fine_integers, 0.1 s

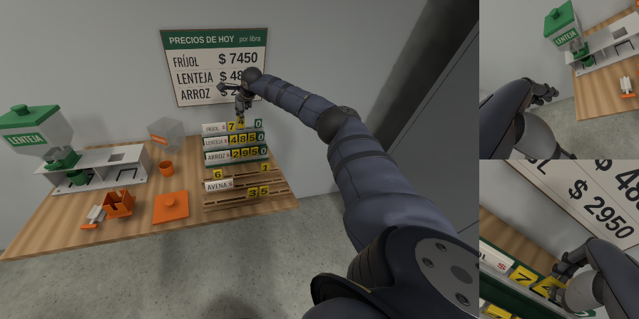R 736 -414 975, 3 -1 -100, 94 -33 3, 3, tips 14 37 124, 23 55 125, 6 55 125, -10 43 56, -22 42 51. L 498 354 1146, 0 0 -100, -100 0 0, 96, tips 15 12 123, 21 -106 124, 4 -106 125, -13 -107 122, -28 -104 102. Base. Head -31 41. Camera 123 -43 1347, 65 -39 -65, -51 -86 0
73615,-41359,97509,25460,17996,230,301,1430,3743,12387,2325,5546,12542,563,5544,12538,-972,4316,5559,-2184,4164,5068,49786,35389,114601,22217,-22205,2,9600,1501,1196,12309,2111,-10564,12424,397,-10617,12530,-1256,-10692,12153,-2815,-10435,10223,0,0,0,-5373,7131

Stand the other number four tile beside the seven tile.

73689,-41261,97391,25411,18126,354,0,1578,5240,11824,2222,4808,12293,570,4812,12227,-982,4339,5542,-2149,4165,5068,49783,35398,114599,22218,-22208,4,9600,1500,1196,12309,2112,-10563,12425,397,-10617,12531,-1257,-10692,12153,-2816,-10435,10223,11,-2,1,-5367,7130
